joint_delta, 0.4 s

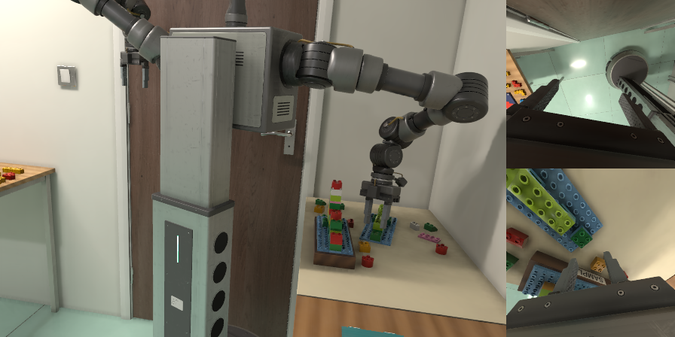R joints 74 68 -117 127 -66 -21 -16, 248 -420 72, -18 -3 -98, -31 -95 9, 47. L joints 44 140 -39 139 -72 33 110, 140 545 426, 0 0 -100, 0 -100 0, 110. Torso joints 800. Base. Camera -896 -687 496, 82 52 -24, 55 -84 6

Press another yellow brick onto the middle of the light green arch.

R448563502570564391721500 B500500500
